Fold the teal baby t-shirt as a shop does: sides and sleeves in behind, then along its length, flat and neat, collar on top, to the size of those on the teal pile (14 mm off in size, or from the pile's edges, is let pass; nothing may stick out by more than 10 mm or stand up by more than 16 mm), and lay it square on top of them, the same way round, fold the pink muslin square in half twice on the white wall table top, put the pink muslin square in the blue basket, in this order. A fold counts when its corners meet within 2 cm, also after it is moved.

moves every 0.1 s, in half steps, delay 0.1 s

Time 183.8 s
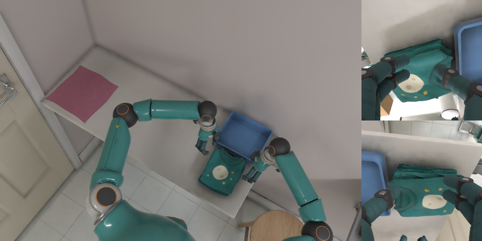C559 R568836396476597506461497408059t500461645i512537647m488537647e606791321 L530836420509599489576500565033t500525646i512476647m488476647e450788427

R474466514495508483500 L508466497
R474470514495508485500 L506476497
R482480511498506488500 L504486497
R491490506
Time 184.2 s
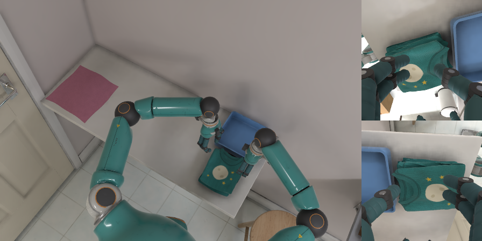C559 R562829399489599505456499410059t500461645i512537647m488537647e601784328 L531830420509599489576500565033t500525646i512476647m488476647e452784427

hold
R500500500500500500500
L500500500
B500501500
B501504501
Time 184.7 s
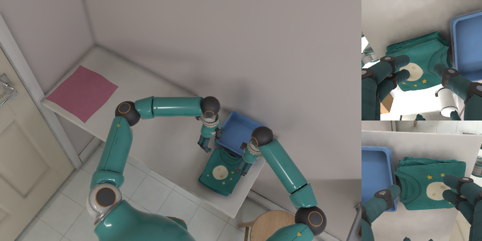C559 R562829399491599505455500411059t500461645i512537647m488537647e600782330 L532829420509599489576500565033t500525646i512476647m488476647e452784427

B502508501
B503512502
B504516502
B505520503
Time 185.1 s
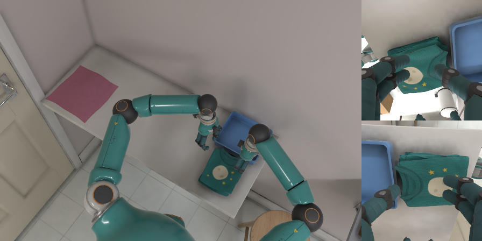C559 R559829402491599505455500411059t500461645i512537647m488537647e598783332 L528829423509599489576500565033t500525646i512476647m488476647e450784429

B506523503
B507526504
B508529504
B508532505
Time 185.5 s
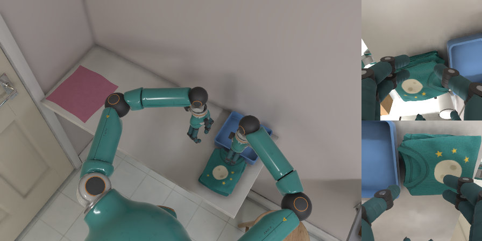C559 R551829411491599505456500410059t500461645i512537647m488537647e591783341 L520829431509599489575500566033t500525646i512476647m488476647e442784436

B508534505
B509536505
B509538505
B510538506
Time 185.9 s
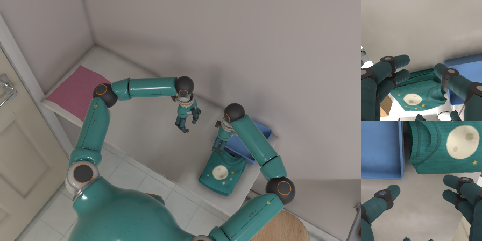C559 R539828424491599505458500409059t500461645i512537647m488537647e580783354 L508829443509599490574500567033t500525646i512476647m488476647e430784447

B510538506
B510538506
B509538505
B509538505
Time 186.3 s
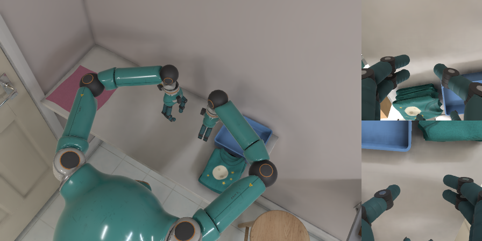C559 R525829438491599504459500409059t500461645i512537647m488537647e568783368 L494829457510599490573500568033t500525646i512476647m488476647e416784459

B509536505
B509534505
B508532505
B507529505
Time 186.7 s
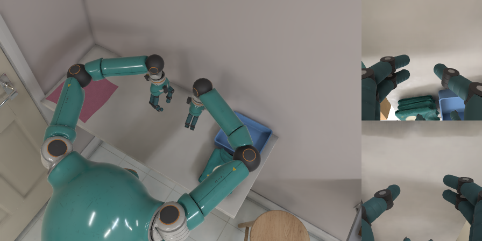C559 R512829450491599504461500408059t500461645i512537647m488537647e556783382 L481829469510599490572500569033t500525646i512476647m488476647e402784470

B507526504
B506523503
B505520503
B504516503
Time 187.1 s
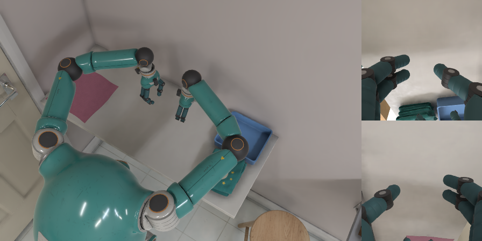C559 R503829459491599504462500408059t500461645i512537647m488537647e547782392 L471829477510599490571500570033t500525646i512476647m488476647e392784478

B503512502
B502508501
hold
hold
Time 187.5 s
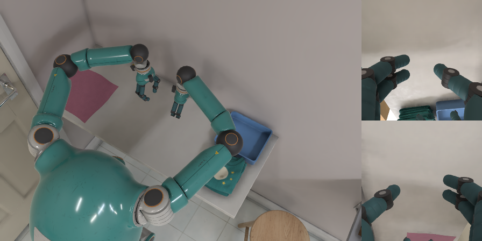C559 R499829463491599504462500407059t500461645i512537647m488537647e542782396 L467829481510599490571500571033t500525646i512476647m488476647e387784481

hold
hold
hold
R504500499500508500500t500502500i500498500m500498500 L483500505501498504500
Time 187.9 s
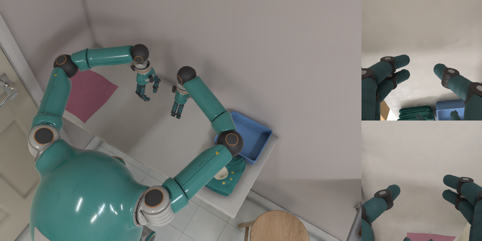C559 R499829463490599504462500407059t500461645i512537647m488537647e542782396 L467829481510599490571500571033t500525646i512476647m488476647e387784481

R512498498500514500500t500510500i500490500m500490500 L467500508503498506500
R515496495498518500500t500512500i500488500m500488500 L455502508505496507500
R517496495498522498500t500512500i500489500m500489500 L447502511506496509500
R520496497498526498500t500508499i500494499m500494499 L439504514506496511500
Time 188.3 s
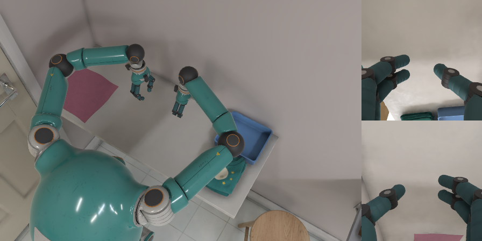C559 R501828462491599504452500412041t500470645i512529647m488529647e543782395 L459830482506600493569501572033t500525646i512476647m488476647e383783482

R520496497498526498500t500502500i500497500m500497500 L435506513506496511500
R521496494498528500500t500508498i500493498m500493498 L431508513506494513500
R523496494498530500500t500517494i500486496m500486496 L428510516506494513500e453490496
R525496494498532498500t500503500i500497500m500497500 L424516517507494515500e452490494
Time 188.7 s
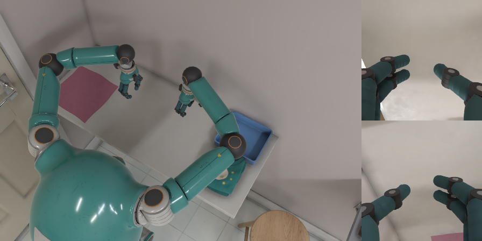C559 R506827461492600505435499424027t500478644i512522646m488522646e545782393 L445831485497600497566504575033t500525646i512476647m488476647e374782482

R526494496498534498500t500494502i500504502m500504502 L422518517507494515500e450494492
R528492495498536498500 L422524517507494515500e450498490
R529496493496536499500i500505501 L422530517507494515500
R529494493498538498500 L424532519509494515500
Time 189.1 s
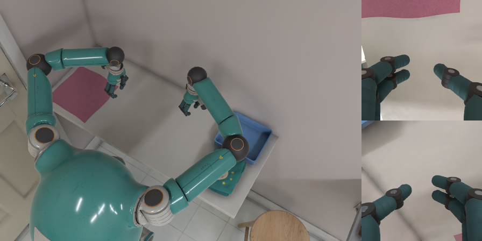C559 R512826460495600505418498443029t500476645i512522647m488522647e547780391 L428835489487599502562507578033t500525646i512476647m488476647e362781480

R529496493498538498500m500501500 L428540516507494515500
R529494493498538498500 L434542515507494515500
R530494495498538500500 L439546514507494515500
R528494495498536500500e506488489 L449550512508494513500
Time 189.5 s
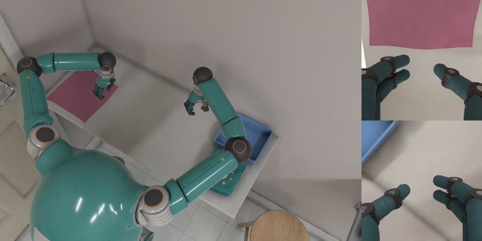C559 R518825459497600504405498469031t500475645i512524647m488524647e548779388 L412844493476597506558509581033t500525646i512476647m488476647e353782477

R527494493496536499500 L457552511508494513500
R527494493496536499500 L467552508506496511500
R528494495498534498500 L477548506504496510500e504512501
R525496494498532498500 L487548504504496510500
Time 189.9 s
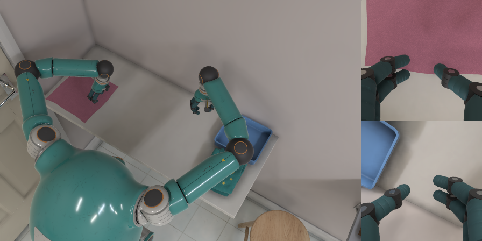C559 R524824457498600502400498495031t500475645i512524647m488524647e549777386 L403855495467594510554510583033t500525646i512476647m488476647e350786477

R525496494498532498500 L492540501505496507500
R523498494498530500500 L496530501503498504500
R522496496498526500500 L500516500
R520496497498524498500 L502514500
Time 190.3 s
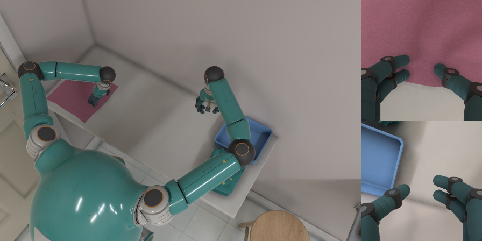C559 R529823456499600501402499518031t500475645i512524647m488524647e550777384 L402862495463592511552510585033t500525646i512476647m488476647e351789477

R518496497498522498500 L500514500
R515496495500520498500 L500512500
R513498496500518500500 L500510500
hold
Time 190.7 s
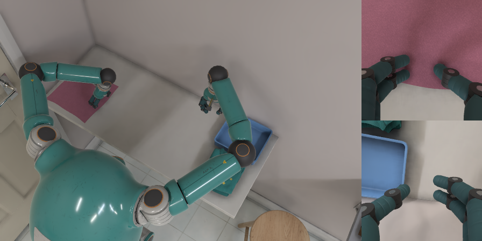C559 R533822455500600500406500534031t500475645i512524647m488524647e551776383 L402865495463592512552510585032t500525645i512476647m488476647e352791477

hold
hold
L511506492t500502501
L522506486
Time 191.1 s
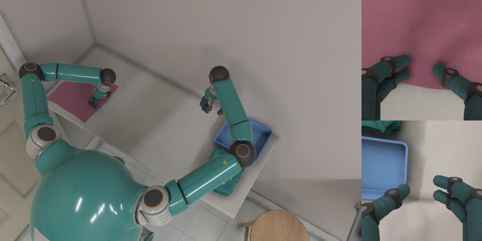C559 R534822455500600500407500536031t500475645i512524647m488524647e551776383 L402865495463592512552510585032t500524645i512476647m488476647e352791477

L531504481
L537504480t500503501
L541506477
L546506474t500503501
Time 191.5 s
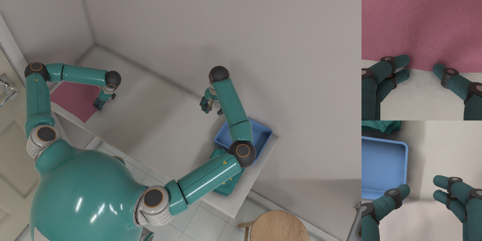C559 R534822455500600500407500536031t500475645i512524647m488524647e551776383 L409865492463592512552509585032t500524645i512476647m488476647e357793479

L552506469t500504501
L556506468
L559506466
L563506465
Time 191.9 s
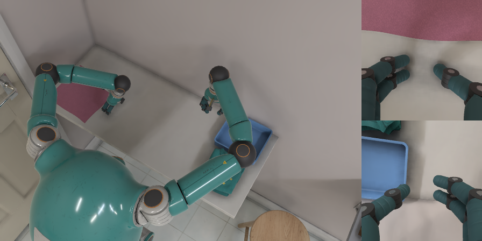C559 R534822455500600500407500536031t500475645i512524647m488524647e551776383 L419865486463592513552509585032t500525645i512476647m488476647e366795481

L565506463496500501500e568504505
L566506461e574488504
L570506460t500504501e575494500
L570506460e574506494
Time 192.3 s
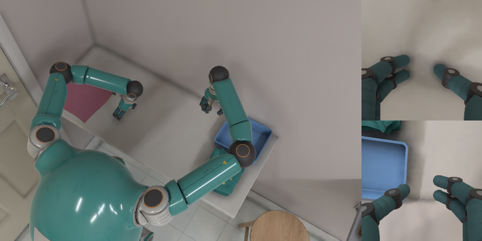C559 R534822455500600500407500536031t500475645i512524647m488524647e551776383 L433865479463592512552509585033t500525645i512476647m488476647e380796482

L570506460e575504490
L570506460e577492487
L568506460t500503501e577494485
L568508460e572504482
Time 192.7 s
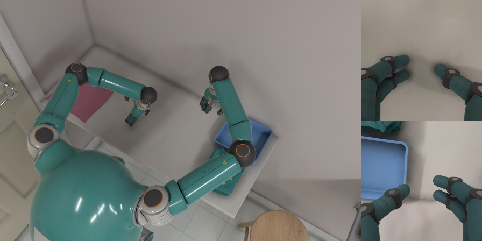C559 R534822455500600500407500536031t500475645i512524647m488524647e551776383 L448865471463592512551509585034t500526645i512476647m488476647e396795480

L566506461e567510477
L565506463e563510475
L559508466t500502501e559510474
L555508466
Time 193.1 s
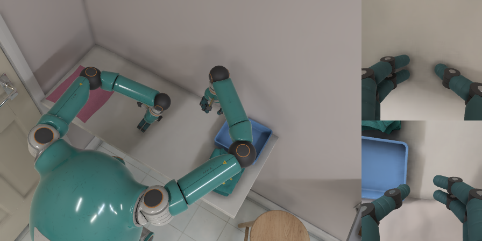C559 R534822455500600500407500536031t500475645i512524647m488524647e551776383 L461865463463592513551509585034t500526645i512476647m488476647e411795476

L554508469496502501500
L550508471
L544508474
L538508475
